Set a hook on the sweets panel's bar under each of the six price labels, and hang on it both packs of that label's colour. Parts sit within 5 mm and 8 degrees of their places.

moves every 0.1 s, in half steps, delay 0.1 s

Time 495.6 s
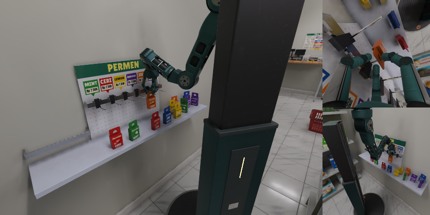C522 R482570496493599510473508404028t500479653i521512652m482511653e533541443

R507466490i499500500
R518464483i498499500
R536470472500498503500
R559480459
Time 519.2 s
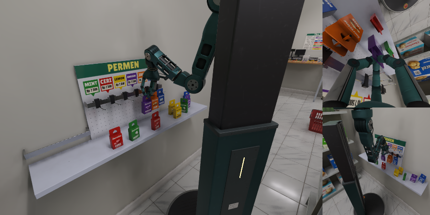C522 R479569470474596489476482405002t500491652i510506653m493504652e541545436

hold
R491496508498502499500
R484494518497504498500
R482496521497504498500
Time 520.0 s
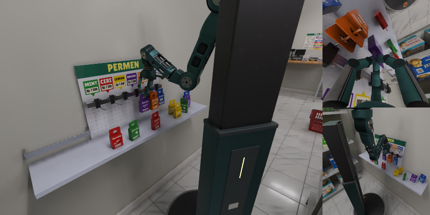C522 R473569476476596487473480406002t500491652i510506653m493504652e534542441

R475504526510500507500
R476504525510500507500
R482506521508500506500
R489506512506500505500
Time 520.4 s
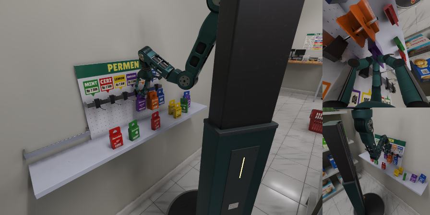C522 R468570482471595492474485405002t500491652i510506653m493504652e532541442

R496504505
hold
hold
hold
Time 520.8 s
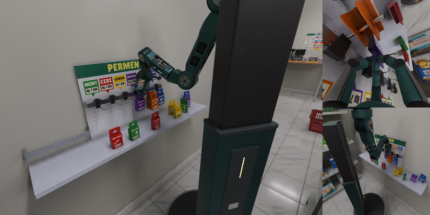C522 R467570483470595494474486404002t500491652i510506652m493504652e533541442

Rt500501499i495497498m503498498
Rt500494500i502501499m496502499
Rt500487501i509505500m488507500
Rt500485501i512507500m486508501
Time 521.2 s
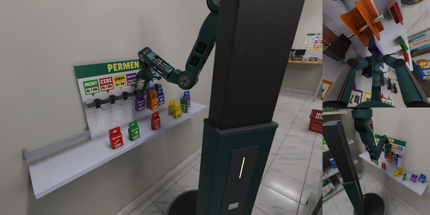C522 R467571482470595494474486404009t500486652i511506652m490506651e533541442

Rt500488501i512507501m487507501
Rt500495500i511507501m493504500
Ri510506502
Ri509505502
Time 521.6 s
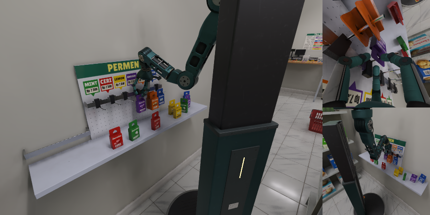C522 R467570483470595494474486404032t500475653i520512651m478512652e533541442

R500494497
R502478494
R509464492i504503502
R520460490i497499501
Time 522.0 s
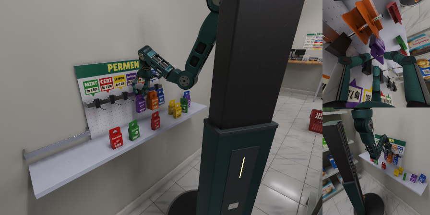C522 R468566482470595494474486404037t500475653i527515653m478513652e532541442

R540460503501500498500i495497500
R565462524504502495500
R584470548505502494500m501500500
R593484570505502494500
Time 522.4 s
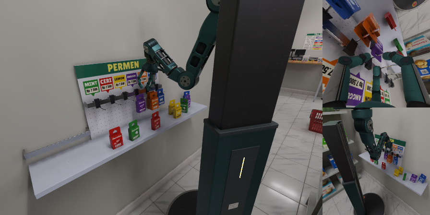C522 R480558486472596496473489404034t500475653i522513653m478513652e535542443

R595496584506502492500
R590504590507502490500
R586510595509504492500
R582516597509504492500
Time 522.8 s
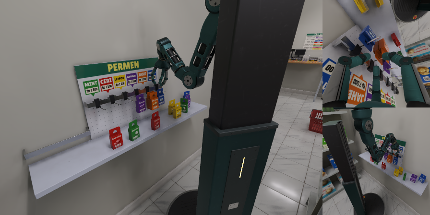C522 R502559508478598502470495405033t500475653i522513653m479512652e542542449

R581520599510504490500
R578524599510502490500
R578526599510502490500
R575530599512504491500
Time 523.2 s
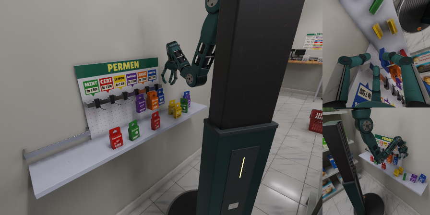C522 R517564526484599507469502405033t500475653i522513653m479512652e547541455

R571532601512504491500
R571536601510504490500
R570538603510504490500
R566542602512504491500
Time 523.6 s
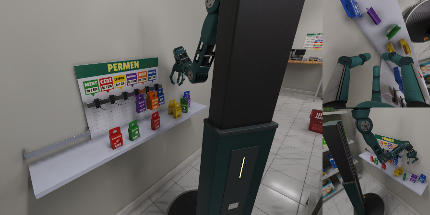C522 R535572550492599514467511406033t500475653i522513653m479512652e550538464

R564546601510502493500
R563550600510502493500
R555552594509502492500
R545554584508502493500
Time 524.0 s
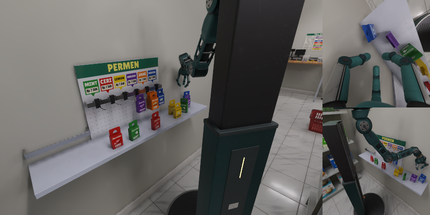C522 R547582569497598519466517407033t500475653i522513653m479512652e553531476

R531548566508502496500
R516538545
R505524524
R498510509
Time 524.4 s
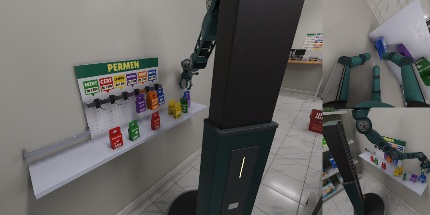C522 R552590579499598521466520408033t500475653i522513653m479512652e554523486

hold
hold
hold
R500500500
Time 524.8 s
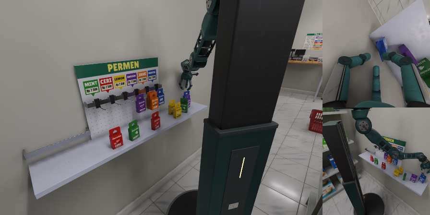C522 R552590579499598522466520408033t500475653i522513653m479512652e554523487

R500502500t500503500i496498500m501499501
R500520497t500505500i495497500m503498501
R500536497501502498500t500505500i495497499m504498500
R500534497t500505500i494497500m505497500
R500522497t500505500i495497500m505497500
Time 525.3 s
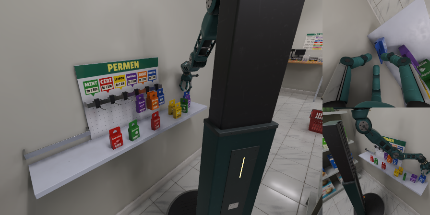C522 R552596579500597523465521409023t500481653i517510653m482510653e553522488

Rt500505500i495497500m505497500
R501502498t500505500i495497500m505497500
R501500496t500505500i495497500m505497500
Rt500505500i495497500m505497500
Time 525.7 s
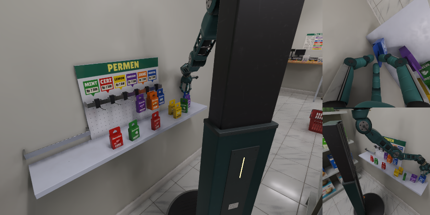C522 R552597578500597523465521409011t500487653i511507653m487507653e553522488

R501500496t500505500i499499499m505497499
R500500497t500505500m506497499
Rt500500499m506497499
hold
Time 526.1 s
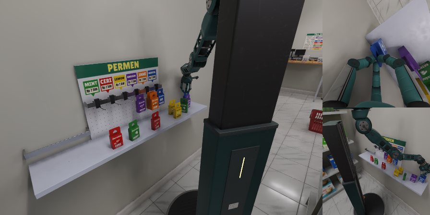C522 R552597578500597523465521409004t500491653i511506653m492505653e554523487

Rt500504498i495497497m504498497
Rt500507498i492496497m505497496
hold
hold
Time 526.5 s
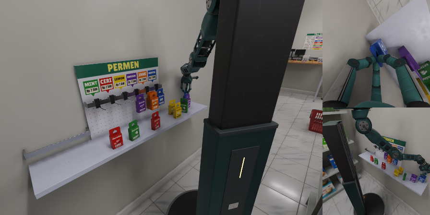C522 R552597578500597523465521409002t500492652i510506652m493504652e554523487

hold
R500480500498500499500
R498456496
R490432480
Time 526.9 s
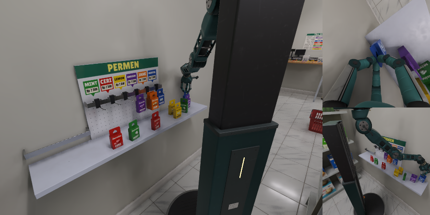C522 R552593578500598522465521409001t500492652i510506653m493504652e554524485

R483420460497498498500
R473414437495498496500
R464418418495498496500
R458428403495498496500
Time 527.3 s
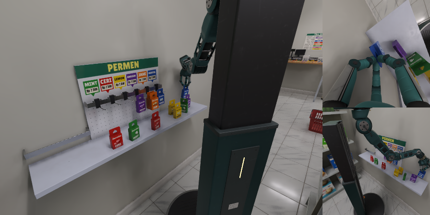C522 R548578568502598521466520408001t500492652i510506653m493504652e552533473

R454440398494498495500
R451452393491498496500
R447462390491498496500
R444474388494498495500
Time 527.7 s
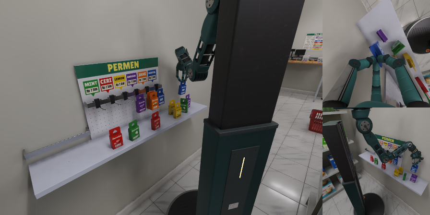C522 R538565546504598517469518407001t500492652i510506653m493504652e549540461

R443482387494498495500
R443492387494498495500
R440500387491498496500
R436510389492500497500
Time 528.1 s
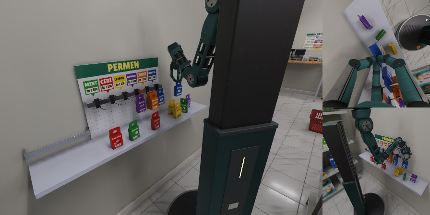C522 R526562522507599515471516406001t500492652i510506653m493504652e546543448

R434516395494500495500
R435524411
R439526429495500496500
R450522457
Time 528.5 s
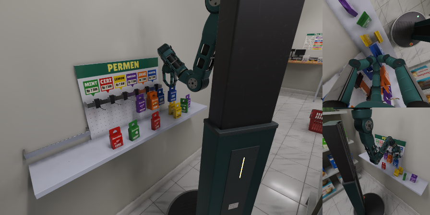C522 R512566501510599512472514405001t500492652i510506653m493504652e544545440

R460514480
R478508493
hold
R500500500499498502500
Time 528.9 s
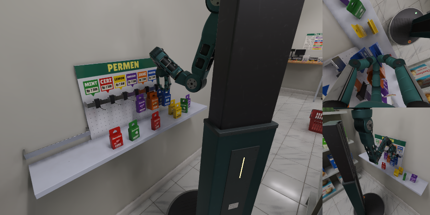C522 R505568496511599510472513405001t500492652i510506653m493504652e542544440

hold
hold
R495500506505502494500
R489500512508502489500
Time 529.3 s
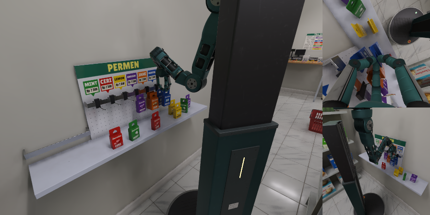C522 R506568496511599510473513405001t500492652i510506653m493504652e542544440

R482500514507500490500
R482502514505500494500
R482504517
R484506518
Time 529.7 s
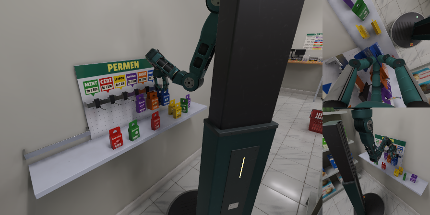C522 R502569500517597515473519406001t500492652i510506653m493504652e538543442

R484508518
R486508515502500501500
R493506510
R498502503
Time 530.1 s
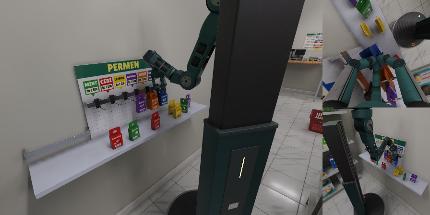C522 R499570503517597515473519406001t500492652i510506653m493504652e536542444

hold
hold
Rt500503498i495497497m503498498
Rt500501499i498499499m501499499
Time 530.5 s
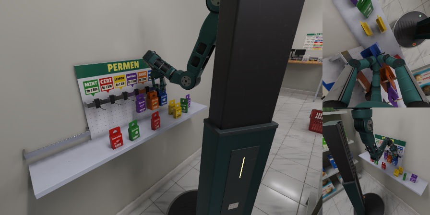C522 R499570503517597515473520406002t500492652i510506653m493504652e536542444

Rt500499500i501500500m499500500
Rt500499500i501501500m499501500
Rt500498500i502501500m498501500
Rt500497500i502501500m498501500
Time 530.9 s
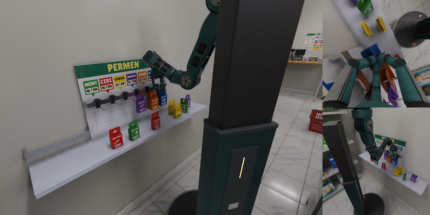C522 R499570503517597515473520406005t500491653i512507653m492505652e536542444

Rt500494500i505503500m495503500
Rt500489500i508505499m491505500
Ri506503499
hold
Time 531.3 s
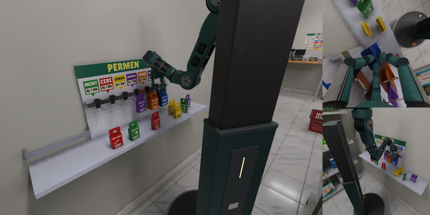C522 R499570503517597515473520406021t500481652i518510652m485509652e536542444

Rm497502500
hold
R500498500
R501486498
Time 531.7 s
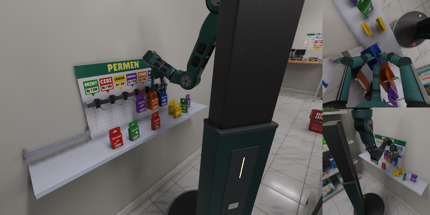C522 R499570503517597515473520406026t500479652i519511652m482510652e536542444

R505472496
R509468492499500504500
R512468484500500510500
R517466470503500520500
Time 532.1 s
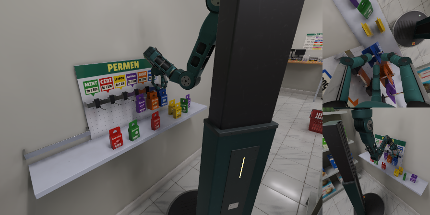C522 R500564501513598515472519406026t500479652i519511652m482510652e536542444

R519462459503498530500
R517468450502496534500
R514480448503496532500
R508500456502496524500
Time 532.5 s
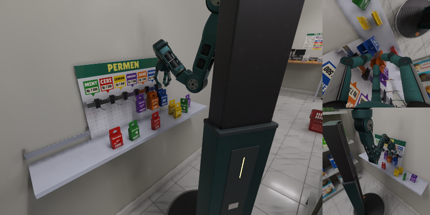C522 R503558491490598518470515406026t500479652i519511652m482511652e546546437

R503512470501498516500
R501512486
R500506497500500503500
hold
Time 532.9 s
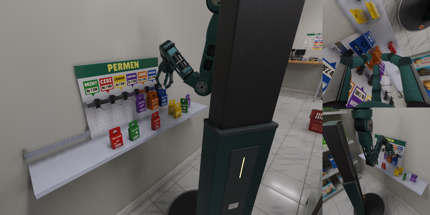C522 R503559487482597519470513405026t500479652i519511652m482511652e552547433

hold
R500498500 B499500500
B490500500
B476500501
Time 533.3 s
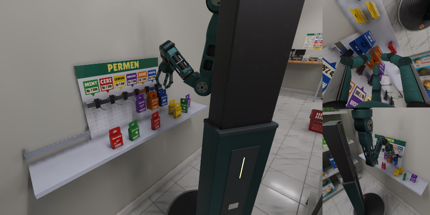C522 R504559487482597519470513405026t500479652i519511652m482511652e552547431

B463500500
B459500500
B464500500
B478500500
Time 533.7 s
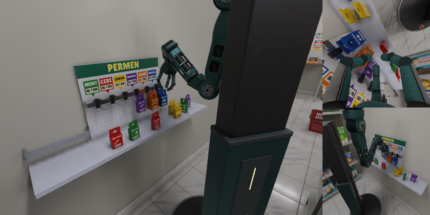C522 R507559469482597519470513405026t500479652i519511652m482511652e556547416

hold
hold
hold
hold
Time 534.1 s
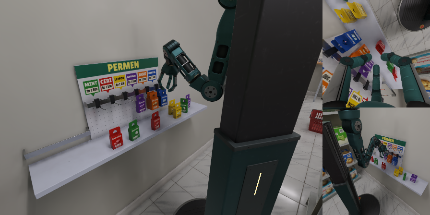C522 R507560470483597518470513405026t500479652i519511652m482511652e556547414

hold
hold
hold
hold
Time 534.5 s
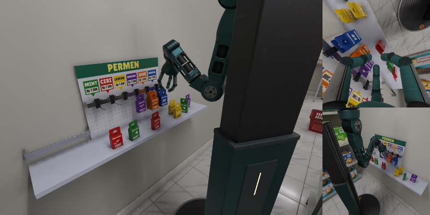C522 R508559468482597519470513405026t500479652i519511652m482511652e556547414

hold
hold
R488492499500498500500
R474490501497496500500
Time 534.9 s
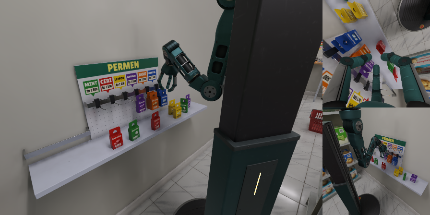C522 R506558469482597518471513405026t500479652i519511652m482511652e555547415

R464514505494494501500
R457546510492492501500
R456582512488490503500
R456602512486486505500
